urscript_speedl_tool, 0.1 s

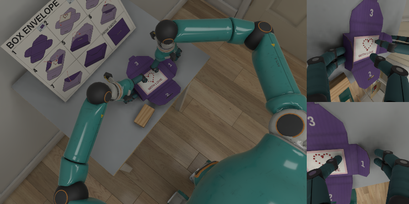R 46 926 444, 3 100 4, 77 -4 64, 73, tips 0 -45 145, 12 45 147, -12 45 147. L -55 910 336, 45 80 39, 61 -59 52, 54, tips 0 36 145, 12 -36 147, -12 -35 146. Base. Camera 1748, 0 96 29, 100 0 0

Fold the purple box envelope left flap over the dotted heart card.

speedl(in_tool([0.000, 0.000, 0.000, 0.00, 0.00, 0.00]), a=5) # right
rq_move(107) # right
set_thumb([0.000, 0.000, 0.000]) # right
set_index([0.000, 0.000, 0.000]) # right
set_middle([0.000, 0.000, 0.000]) # right
speedl(in_tool([0.000, 0.027, -0.011, 0.01, -0.02, 0.03]), a=5) # left
rq_move(148) # left
set_thumb([0.000, 0.000, 0.000]) # left
set_index([0.000, 0.000, 0.000]) # left
set_middle([0.000, 0.000, 0.000]) # left
set_base([0.000, 0.000, 0.00])
